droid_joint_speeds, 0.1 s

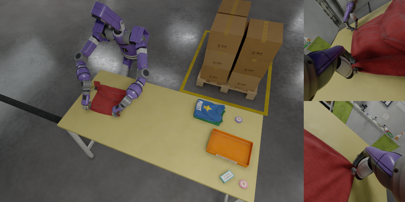R joints 91 24 -78 69 41 -55 47, 659 -82 14, 0 0 -100, 99 13 0, 2, tips 17 45 119, 20 60 123, 4 62 123, -12 63 122. L joints 80 26 -37 49 76 -72 -63, 632 198 14, 0 0 -100, -43 90 0, 2, tips 17 -44 119, 21 -60 123, 4 -62 123, -13 -63 122. Torso joints 420. Base. Camera 1356 882 1432, -54 -26 -80, -37 93 -5

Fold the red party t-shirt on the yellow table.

[0.00, 0.00, 0.00, -0.01, 0.00, 0.00, 0.00, 1.00, -0.003, 0.014, -0.005, 0.000, 0.000, 0.000, 0.001, -0.012, 0.004, 0.000, 0.000, 0.000, 0.05, -0.04, 0.00, -0.11, 0.00, 0.00, -0.05, 0.97, -0.002, -0.010, -0.005, 0.000, 0.000, 0.000, 0.000, 0.000, 0.000, 0.000, 0.000, 0.000, 0.000, 0.000, 0.000, 0.00]
